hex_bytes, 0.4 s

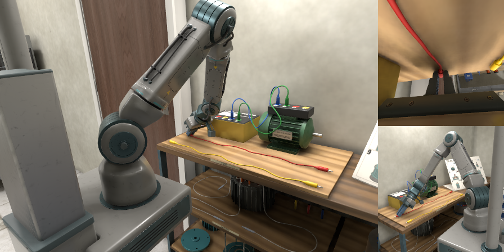R -16 377 1039, -40 71 58, -82 1 -57, 10. Camera 406, -2 31 95, 100 6 0

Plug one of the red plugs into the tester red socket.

62B8136447F79325BEFF7
